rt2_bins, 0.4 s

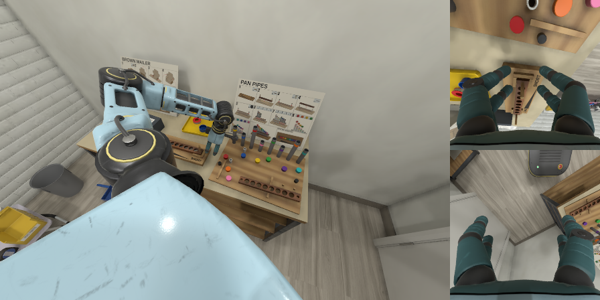R 365 -262 406, 0 0 -100, 0 100 0, 112, tips 19 -66 131, 19 66 131, -19 66 131, -19 -66 131. L 322 448 98, -17 20 -97, -75 -66 0, 43, tips 19 29 130, 19 -29 131, -19 -29 131, -19 29 131. Base. Head 52 53. Camera 98 60 663, 37 48 -80, 79 -61 0

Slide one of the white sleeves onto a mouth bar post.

0 128 128 128 128 128 128 0 128 128 128 128 128 128 128 128 128 128 128 128 152 92 108 132 132 132 156 128 128 128 128 128 128 128 128 128 128 128 128 128 128 128 128 128
